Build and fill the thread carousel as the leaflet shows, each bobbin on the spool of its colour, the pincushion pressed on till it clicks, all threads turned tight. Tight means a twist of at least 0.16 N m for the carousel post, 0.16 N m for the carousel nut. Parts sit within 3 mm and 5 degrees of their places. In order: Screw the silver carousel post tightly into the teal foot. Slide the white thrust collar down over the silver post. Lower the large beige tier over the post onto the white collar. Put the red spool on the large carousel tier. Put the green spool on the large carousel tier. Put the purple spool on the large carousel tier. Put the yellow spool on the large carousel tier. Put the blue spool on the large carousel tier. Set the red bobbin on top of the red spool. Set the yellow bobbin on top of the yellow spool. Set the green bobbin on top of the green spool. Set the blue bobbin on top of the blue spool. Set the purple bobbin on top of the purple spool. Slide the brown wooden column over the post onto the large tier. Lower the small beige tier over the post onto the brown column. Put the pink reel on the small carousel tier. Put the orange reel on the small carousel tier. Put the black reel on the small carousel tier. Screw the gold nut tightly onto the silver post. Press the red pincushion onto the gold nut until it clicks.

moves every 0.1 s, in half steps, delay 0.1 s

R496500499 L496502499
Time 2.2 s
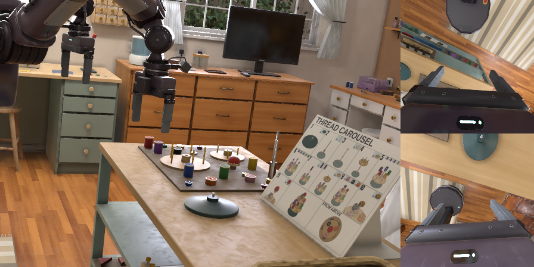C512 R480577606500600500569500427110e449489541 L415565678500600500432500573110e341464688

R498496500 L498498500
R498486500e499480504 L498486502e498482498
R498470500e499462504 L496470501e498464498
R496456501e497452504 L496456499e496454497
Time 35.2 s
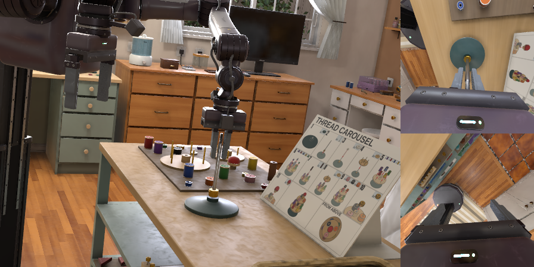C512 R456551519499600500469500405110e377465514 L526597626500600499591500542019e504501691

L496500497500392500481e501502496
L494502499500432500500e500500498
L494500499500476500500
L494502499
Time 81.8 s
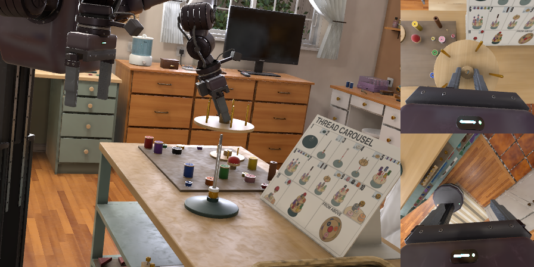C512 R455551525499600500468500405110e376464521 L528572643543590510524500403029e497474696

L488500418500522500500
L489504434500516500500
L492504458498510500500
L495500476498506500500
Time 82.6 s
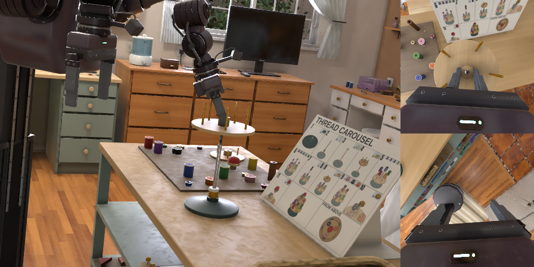C512 R455551525499600500468500405110e376463521 L527572626544590503508499400029e498474685

hold
hold
L493500496
hold
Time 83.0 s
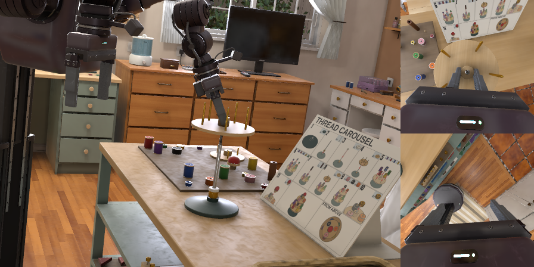C512 R455551525499600500468500405110e376463521 L527572626544590503508499400029e498474685

hold
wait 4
L495502497
L495506497
L496512497
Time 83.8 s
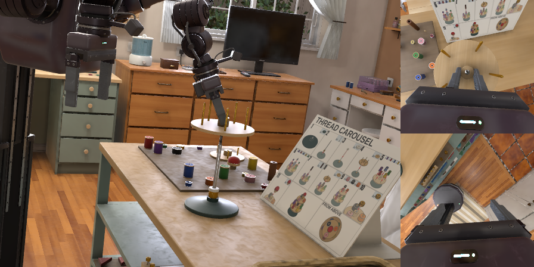C512 R455551525499600500468500405110e376463521 L527573626544590503508499400029e498475685

L496516497
L495520497
L495524497
L495528497
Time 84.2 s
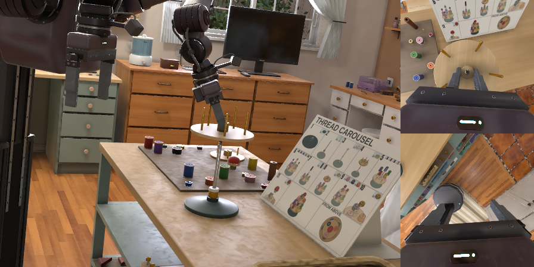C512 R455551525499600500468500405110e376463521 L527577626544590503508500400029e499477684

L495532497
L495538497
L495546497e511528504
L495552497
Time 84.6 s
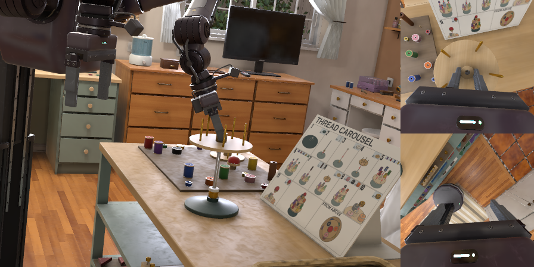C512 R455551525499600500468500405110e376463521 L527585626544590503508500400029e501482681

L495560497
L494564499
L496566499
L494566499e514560513
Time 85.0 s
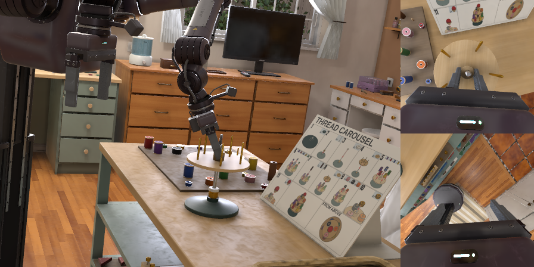C512 R455551525499600500468500405110e376463521 L527599626544590503508500400029e503490678

L494564499e513564519
L494554499
L495542497e505540517
L495526497e503532523
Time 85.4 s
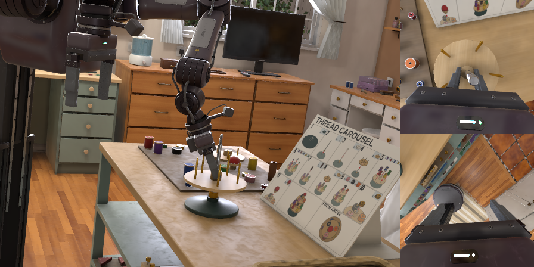C512 R455551525499600500468500405110e376464521 L527611626544590503508499400029e505502677

L494514499e503524527
Le504512521
hold
L496500497
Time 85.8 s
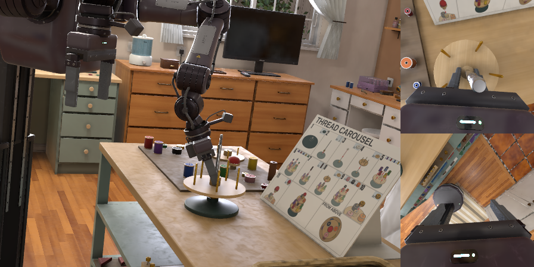C512 R455551525499600500468500405110e376463521 L527613626544590503508499400029e505505678

hold
L494502499500500500510
hold
hold
hold
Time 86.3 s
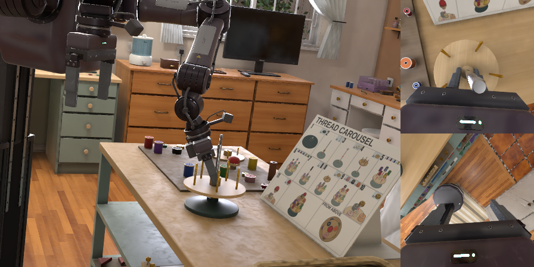C512 R455551525499600500468500405110e376463521 L527613626544590503508499400029e505505679

hold
hold
L496498497
L496486497
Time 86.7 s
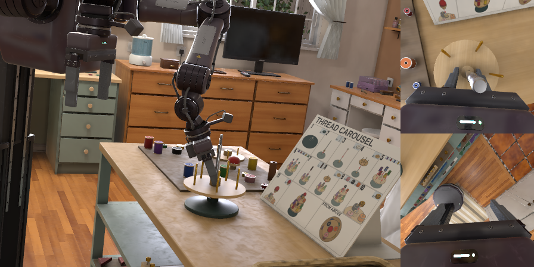C512 R455551525499600500468500405110e376463521 L527613626544590503508499400039e505505679

L494470499500500500509
L494446499
L496424501
L496404501
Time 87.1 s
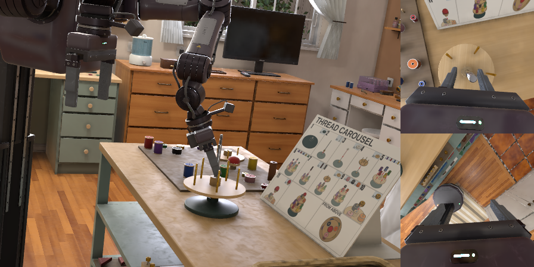C512 R455551525499600500468500405110e376463521 L527602626544590502507499400048e505498682

L493396505
L493400515502500502500e485440552
L494412529e476430556
L492438549501498504500e477450575
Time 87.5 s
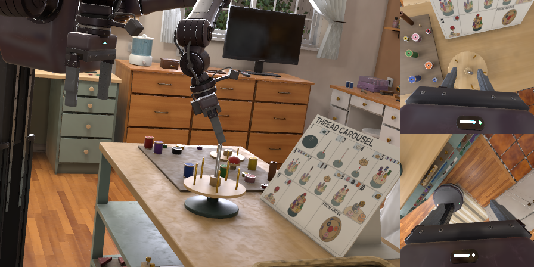C512 R455551525499600500468500405110e376463521 L527580630543590502507499400048e501483690

L488464567501500506500e478482598
L490496592500500508500e476510620
L488520608500500510500e469534634
L487532616500500510500e457552642
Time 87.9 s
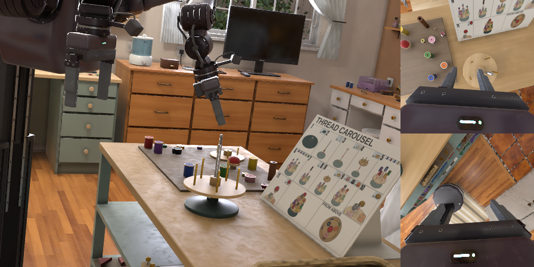C512 R455551525499600500468500405110e376463521 L526577650538592502507499400048e496482712

L488536622500500510500
L487536626500500510500
L485536625500500512500
L485538625500500512500e397584606
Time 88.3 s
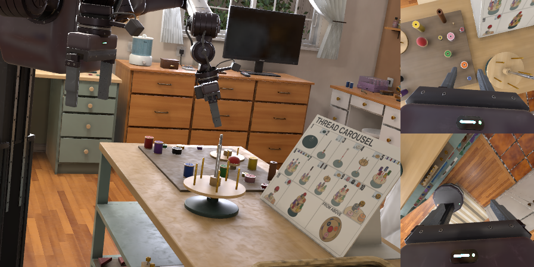C512 R455551525499600500468500405110e376464521 L524585677530595501506499400048e480494741

L486538628500500510500e395582585
L486538632502498511500
L485536625500498510500
L479536616500500510500
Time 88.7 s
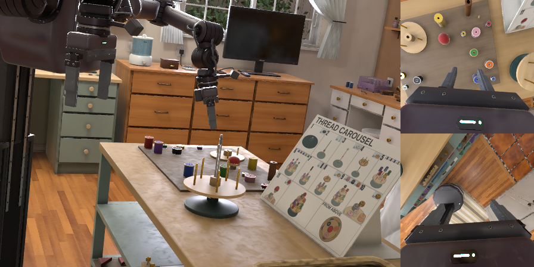C512 R454551525499600500468500405110e376464521 L522593706523597501507499400048e454511757

L470534608500500510500e448512514
L451532592500500510500
L431532580500500510500
L412532572500500508500e442498505
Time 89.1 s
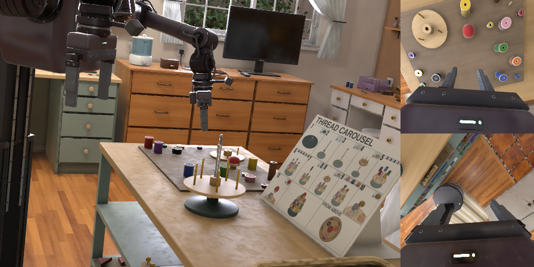C512 R455551525499600500468500405110e376463521 L513600727515599500507499400048e435515760

L396534571500500510500
L386536571500502510500
L386538571500502510500e442492492
L390536568500500510500e451498490
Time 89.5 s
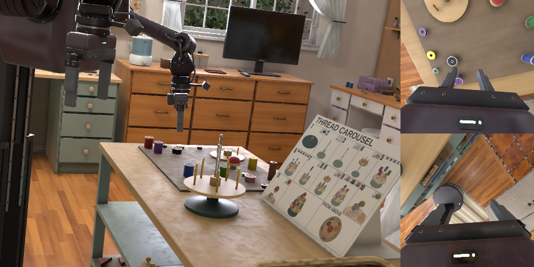C512 R454551525499600500468500405110e376463521 L490608743508600500506500400048e413513759

L399534565498500510500e467496491
L414528552498500508500e489492496
R491500492 L433522539501500506500e506496501
L456514524
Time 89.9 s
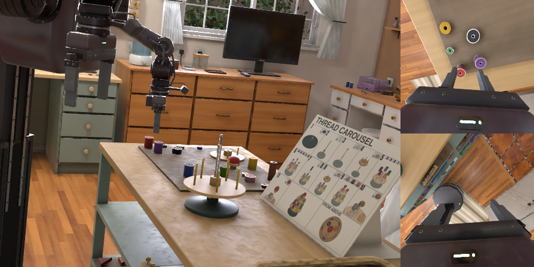C512 R454551525499600500468500405110e376463521 L472614756501600500506500400048e401511755

L475508513500500502500
hold
hold
hold
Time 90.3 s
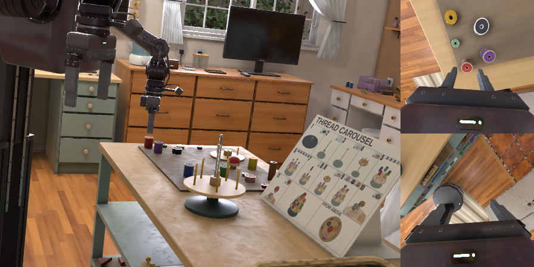C512 R454551525499600500468500405110e376463521 L470615758500600500506500400048e399510754

hold
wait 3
L496510499
L496520499
L496532501
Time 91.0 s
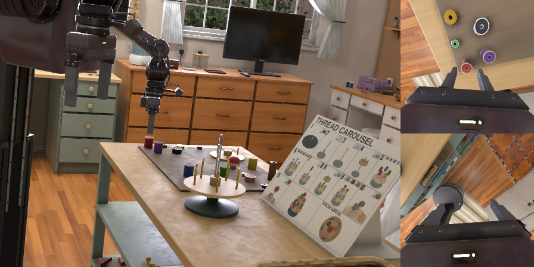C512 R454551525499600500468500405110e376463521 L470617758500600500506500400048e400510755

L494542499e551520519
L494544499e554526517
L494540499500500500460e550524516
L494528499500500500460
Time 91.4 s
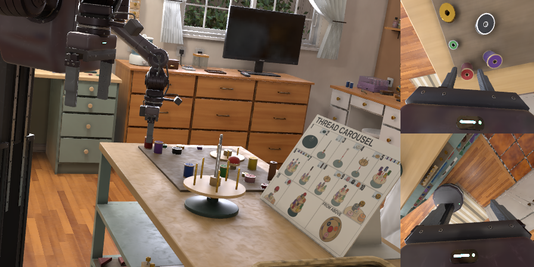C512 R454551525499600500468500405110e376463521 L469626758500600499506500400048e404513756

L496514497500500498460
L495506497500500500460
L495502497500500500468
hold
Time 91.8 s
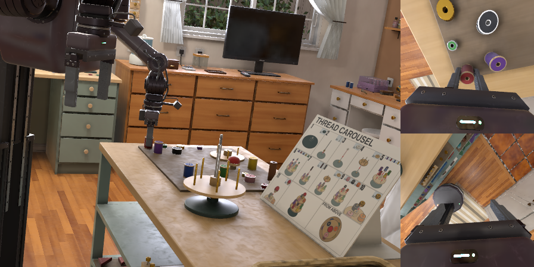C512 R454551525499600500468500405110e376463521 L470628758500600500506500400031e405514756

hold
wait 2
L496490497
L497478493
L499462484
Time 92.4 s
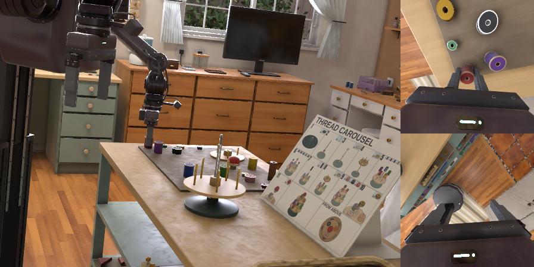C512 R454551525499600500468500405110e376463521 L470626758500600500506500400031e404513756

L502450472500502500500e521498508
L510444453e531504510
L516448432500502500500e544506515
L524460411500504500500
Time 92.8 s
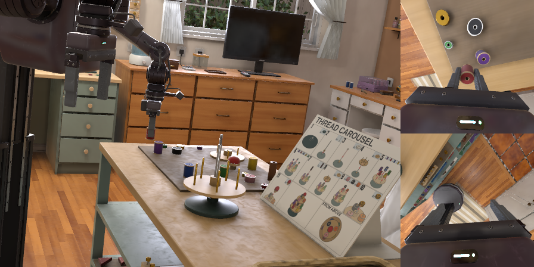C512 R454551525499600500468500405110e376463521 L472614750501600500505500400031e402511755

L529472398e596492532
L534480384498504502500
L535484378498506500500e644492525
L536484375500506500500
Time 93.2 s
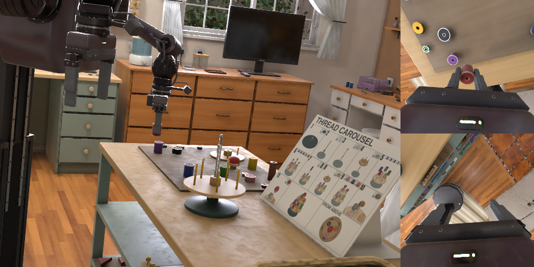C512 R454551525499600500468500405110e376463521 L480608727500600500502500400031e420509760

L534484372500504500500
L536482371500504500500
L536482371500504500500
L537484369500504500500
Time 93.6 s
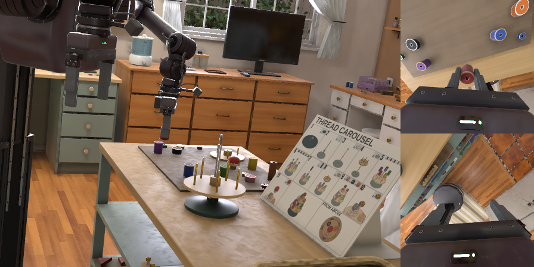C512 R454551525499600500468500405110e376463521 L488604699500600500498500400031e456509757

L537484369500504500500
Re543476509 L537482369500504500500e638484402
L537482369500506500500e618478393
L536482371500506500500e596484389
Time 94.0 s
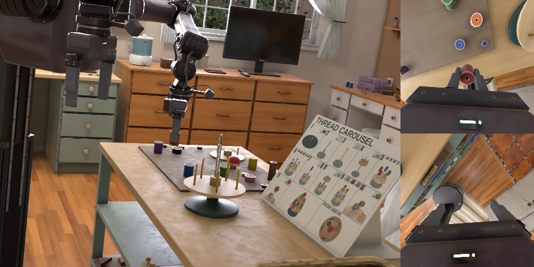C512 R455551525499600500468500405110e376463521 L497600672500600500495500400031e488506734

L535482368498504500500e576474387
L534484372498504500500e558472385
L533484376500506500500e543474388
L530484384e529472396
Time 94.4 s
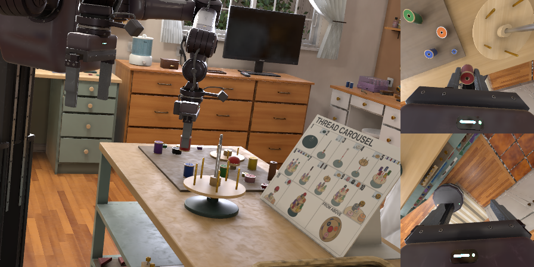C512 R454551525499600500468500405110e376464521 L505597644500600500492500400031e502500707

L529488398498504498500e517472407
L521494418e508486430
L514494440
L508498463500502500500
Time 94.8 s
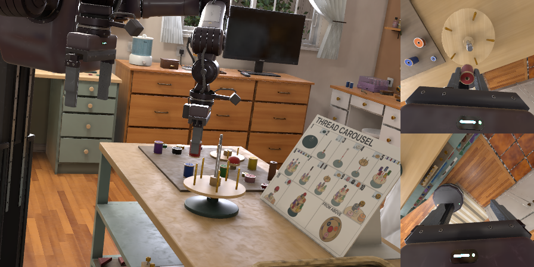C512 R454551525499600500468500405110e376463521 L512594623500600500489500401031e505496688

L502500482
L498502491
hold
hold
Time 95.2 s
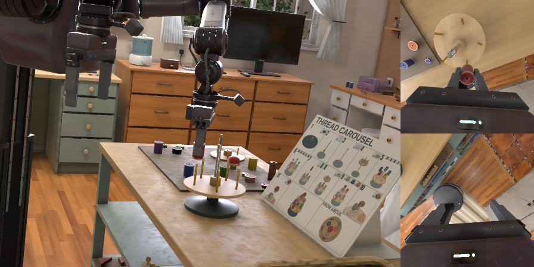C512 R455551525499600500468500405110e376463521 L513594620500600500488500401031e505496686

L496500499
hold
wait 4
L495504497
L496508499
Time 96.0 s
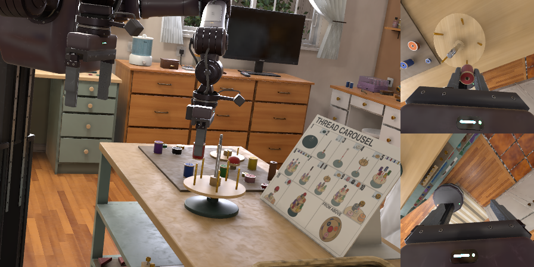C512 R455551525499600500468500405110e376463521 L513594620500600500488500401031e505496686

L496512499
L496518499
L496528499
L496536499
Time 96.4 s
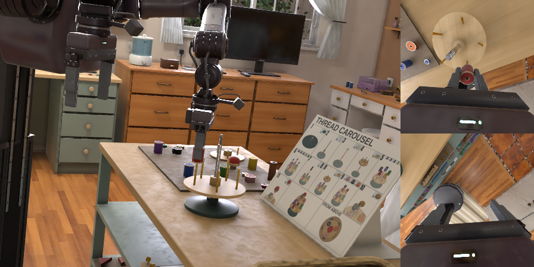C512 R454551525499600500468500405110e376463521 L513598620500600500488500401031e505498685

L494546499
L494552499
L496550499
L496542499500500500510
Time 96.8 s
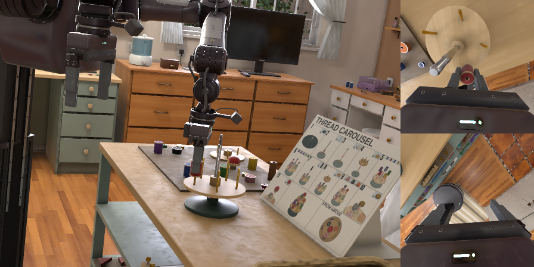C512 R455551525499600500468500405110e376463521 L513608620500600500488500401031e505504683

L496528497
L496514497
L496506497
L494502499
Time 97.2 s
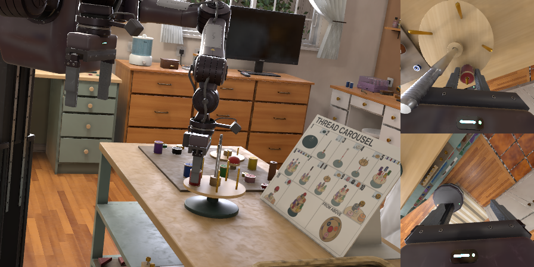C512 R455551525499600500468500405110e376463521 L513612620500600500488500401041e506507683

hold
hold
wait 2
L496488499
L496470499500498500507
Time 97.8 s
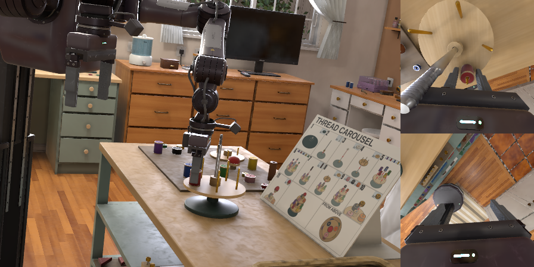C512 R455551525499600500468500405110e376463521 L513612620500600500488500401041e506506683

L499448506
L502434521500496500500
L510436543500490500500e494460560
L516448564502486500500
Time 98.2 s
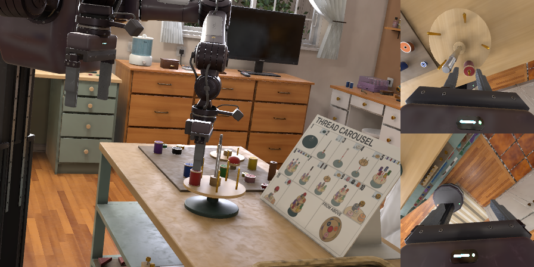C512 R454551525499600500468500405110e376463521 L514600623500600499491499400048e505499691

L522470584502484500500
L526492595500480500500
L526512601500478500500
L527526599502480500500
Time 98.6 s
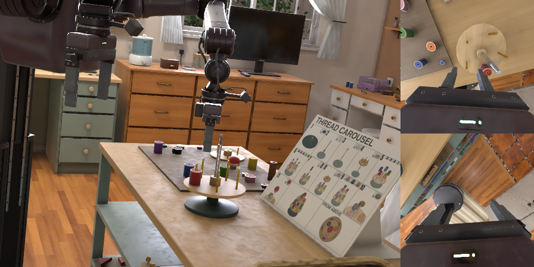C512 R455551525499600500468500405110e376463521 L520595643501600499505499400048e501497710

L525536597502480500500
L526540595502480500500e474518558
L525544599502480500500e473518552
L527542597500480500500e475520544
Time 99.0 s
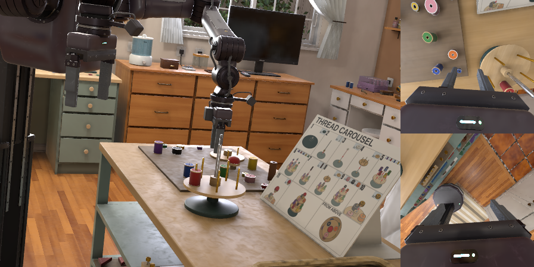C512 R454551525499600500468500405110e376463521 L527603664500600499520499402048e494501725

L525542597500480500500
L524540593502480498500
L521536580502484498500
L514528562500486500500
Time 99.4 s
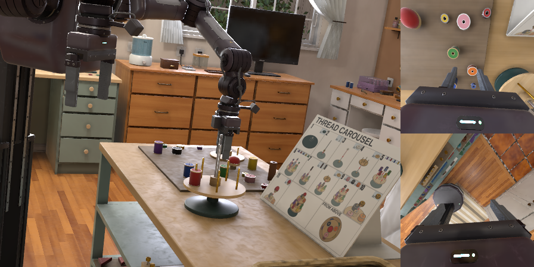C512 R455551525499600500468500405110e376463521 L534611685500600500534500406048e488504734

L508518540500490500500
L502510521
L498504508
hold
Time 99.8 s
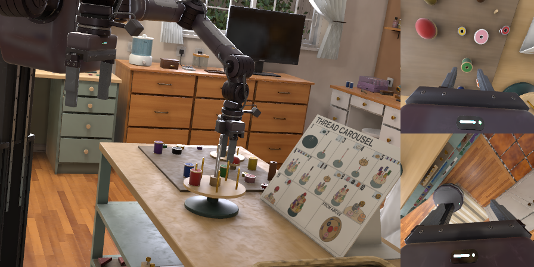C512 R455551525499600500468500405110e376463521 L536615693500600500539500408048e486506736

hold
L495508497
L494518499
L494532499
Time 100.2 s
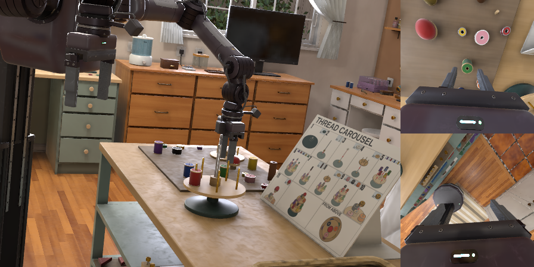C512 R454551525499600500468500405110e376463521 L536617693500600500539500408048e487506736

L494542499
L496544499
L496538499500498500460
L494526499500500500460
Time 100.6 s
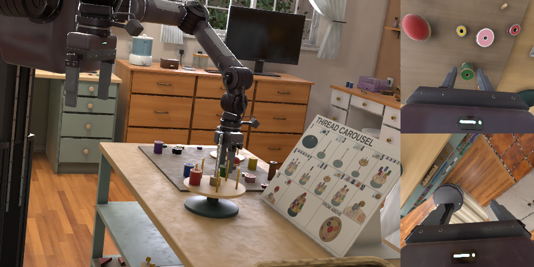C512 R455551525499600500468500405110e376463521 L536626693500600500540500408048e489510733

L494512499500500500460
L494504501
L494500499500500500460
hold
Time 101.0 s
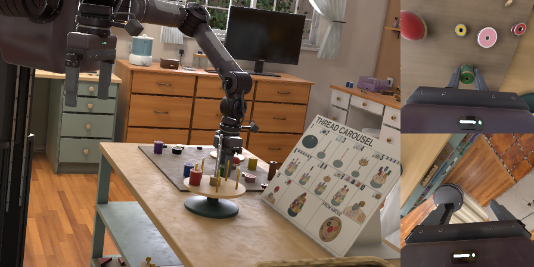C512 R454551525499600500468500405110e376463521 L536628693500600500539500408030e489511733

L496500499
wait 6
L494500501
hold
hold
hold
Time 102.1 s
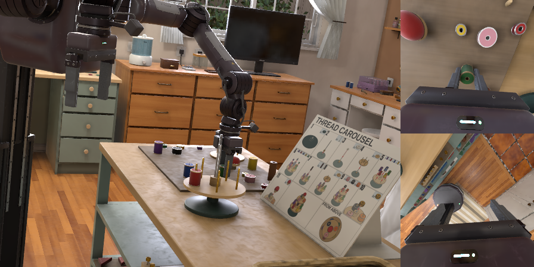C512 R455551525499600500468500405110e376463521 L536628694500600499539499408030e489511733

L495490497
L495478493
L498466479
L497460463
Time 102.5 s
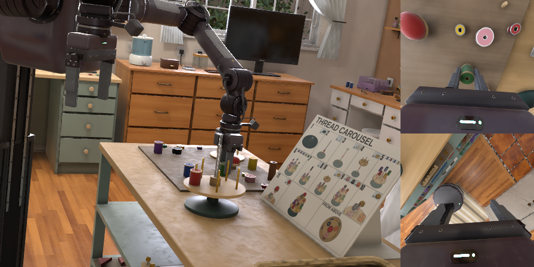C512 R455551525499600500468500405110e376463521 L536623692500600499540499408030e489509733

L499450443
L500446429
L501446414
L502448409e541482437
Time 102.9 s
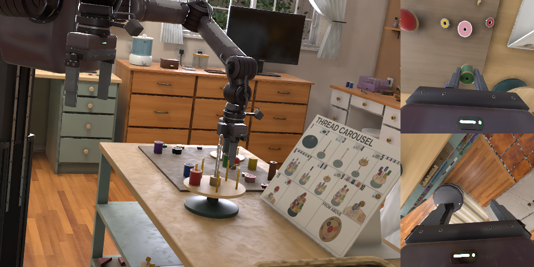C512 R454551525499600500468500405110e376463521 L537612677500600499539499408030e493506727

L502448409
L502450409
L503450407
L503452407
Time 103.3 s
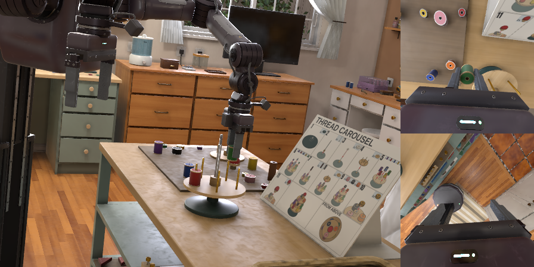C512 R455551525499600500468500405110e376463521 L539600657500600500539500408030e500501714

L501460404
L501470402
L501484404e519502408
L502494411500500498500e513504407
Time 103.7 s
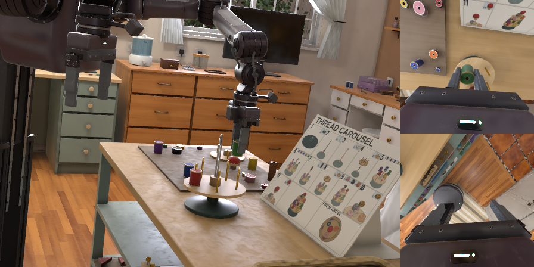C512 R455551525499600500468500405110e376463521 L540593636500600500539500408030e504499696

L501500425
L499504443
L497506465
L495504483
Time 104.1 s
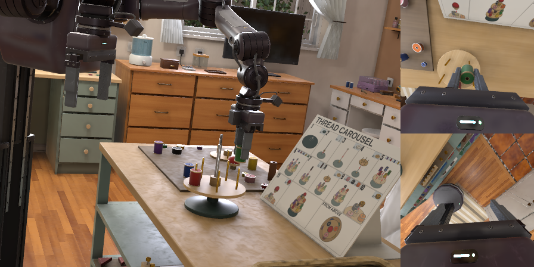C512 R455551525499600500468500405110e376463521 L541594623501600500539500408030e505500684

hold
hold
L494502499
hold
